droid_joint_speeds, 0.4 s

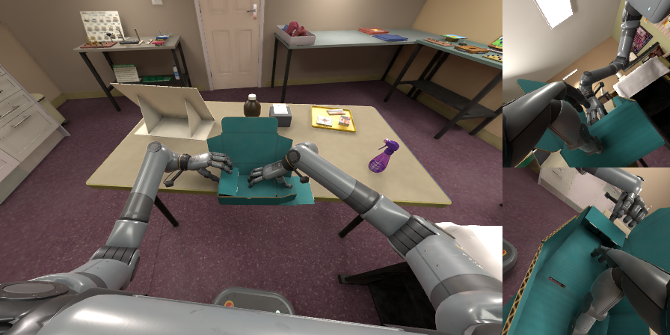R joints 40 35 -47 92 79 -67 -46, 542 -31 719, 0 1 -100, -2 100 1, 96, tips 17 -37 106, 32 129 106, 6 132 107, -21 131 104. L joints 15 24 6 87 110 -90 -76, 523 152 808, 4 -77 -64, -4 64 -77, 65, tips 18 0 124, 27 -80 125, 6 -83 125, -15 -79 121. Torso joints 556. Base. Head 6 49. Camera 124 8 1309, 66 6 -75, 10 -100 0

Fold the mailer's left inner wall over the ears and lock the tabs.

[0.00, 0.00, 0.00, 0.00, 0.00, 0.00, 0.00, 0.00, 0.000, 0.000, 0.000, 0.000, 0.000, 0.000, 0.000, 0.000, 0.000, 0.000, 0.000, 0.000, 0.01, 0.10, -0.14, 0.17, -0.23, 0.08, 0.15, 0.41, 0.000, -0.003, -0.001, -0.001, 0.003, 0.000, 0.000, 0.000, 0.000, 0.000, 0.003, 0.000, 0.000, 0.000, 0.000, 0.000, 0.00, 0.00]
